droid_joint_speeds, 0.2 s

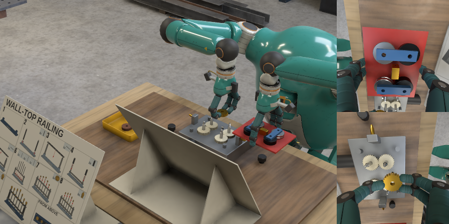R joints 129 46 -70 104 108 -96 -99, 428 -5 115, -1 0 -100, -99 -14 1, 27, tips 0 -24 129, 12 21 130, -12 19 131. L joints 145 77 -93 116 -62 89 76, 434 178 138, 0 1 -100, 99 15 1, 111, tips 0 65 146, 12 -63 147, -12 -63 147. Torso joints 361. Base. Camera 1591 1067 1082, -56 -65 -52, -76 65 1

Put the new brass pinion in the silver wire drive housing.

[-0.12, -0.06, -0.18, 0.10, -0.18, 0.23, 0.07, 0.91, 0.000, 0.000, 0.000, 0.000, 0.000, 0.000, 0.000, 0.000, 0.000, 0.00, 0.01, 0.00, 0.00, 0.00, 0.00, 0.00, 0.24, 0.000, 0.000, 0.000, 0.000, 0.000, 0.000, 0.000, 0.000, 0.000, -0.002, 0.000, 0.000, 0.00]
